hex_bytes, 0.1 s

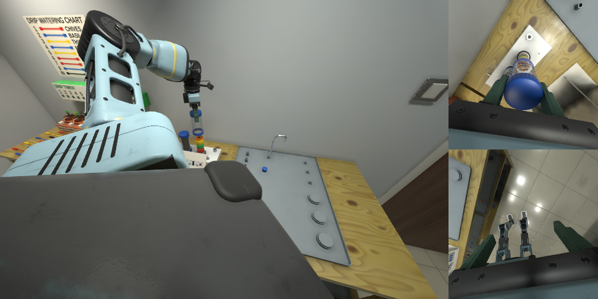R 293 260 -139, 0 100 0, 41 0 -91, 110. L -139 341 672, 0 100 0, 23 0 -97, 57. Base. Head 66 39. Camera 608, 0 63 77, 100 0 0

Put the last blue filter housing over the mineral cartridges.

8008008008008008000008098028518008008008EF800800800800800
